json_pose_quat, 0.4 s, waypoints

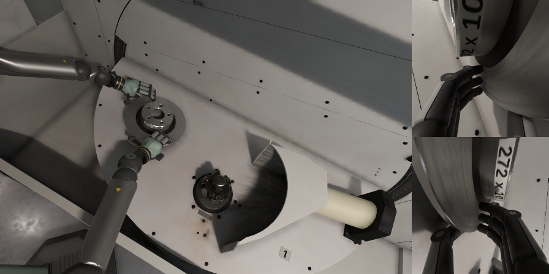R 654 366 40, 62 59 -53, 38 36 85, 7, tips 0 -21 145, 23 6 145, 0 3 144, -23 0 142. L 650 593 41, 82 -22 -52, -50 13 -85, 5, tips 0 20 145, 23 -4 145, 0 -3 144, -23 -1 143. Camera 561 -96 893, 27 44 -86, 94 -29 15
{"right": {"position": [0.654, 0.366, 0.040], "rotation": [0.191, 0.345, 0.802, 0.448], "gripper": 0.007, "thumb": [0.000, -0.021, 0.145], "index": [0.023, 0.006, 0.145], "middle": [0.000, 0.003, 0.144], "ring": [-0.023, 0.000, 0.142]}, "left": {"position": [0.650, 0.593, 0.041], "rotation": [0.296, -0.532, 0.691, -0.390], "gripper": 0.005, "thumb": [0.000, 0.020, 0.145], "index": [0.023, -0.004, 0.145], "middle": [0.000, -0.003, 0.144], "ring": [-0.023, -0.001, 0.143]}}

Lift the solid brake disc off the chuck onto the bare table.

{"right": {"position": [0.654, 0.362, 0.044], "rotation": [0.190, 0.343, 0.809, 0.438], "gripper": 0.009, "thumb": [0.000, -0.022, 0.145], "index": [0.023, 0.007, 0.145], "middle": [0.000, 0.004, 0.144], "ring": [-0.023, 0.001, 0.142]}, "left": {"position": [0.648, 0.593, 0.045], "rotation": [0.293, -0.532, 0.694, -0.385], "gripper": 0.000, "thumb": [0.000, -0.013, 0.128], "index": [0.023, 0.007, 0.139], "middle": [0.000, 0.007, 0.139], "ring": [-0.023, 0.007, 0.139]}}
